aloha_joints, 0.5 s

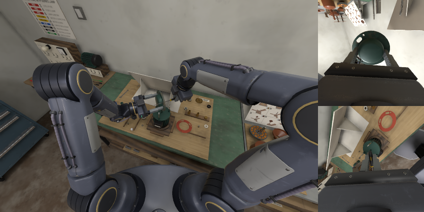R joints -49 18 -29 102 -11 52 94, 456 -87 342, 27 12 -96, -90 -33 -29, 11. L joints -19 40 -27 121 106 80 10, 460 7 309, 35 -94 -1, 92 34 17, 75. Torso joints 564. Base. Head 0 52. Camera 48 2 792, 62 0 -78, 0 -100 0
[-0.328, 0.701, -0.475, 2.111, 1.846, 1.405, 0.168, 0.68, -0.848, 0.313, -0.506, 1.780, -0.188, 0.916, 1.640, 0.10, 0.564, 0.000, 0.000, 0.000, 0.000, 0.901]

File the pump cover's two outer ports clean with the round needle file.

[-0.308, 0.700, -0.455, 2.106, 1.836, 1.403, 0.339, 0.59, -0.859, 0.327, -0.497, 1.749, -0.181, 0.937, 1.661, 0.00, 0.565, 0.000, 0.000, 0.000, 0.000, 0.900]
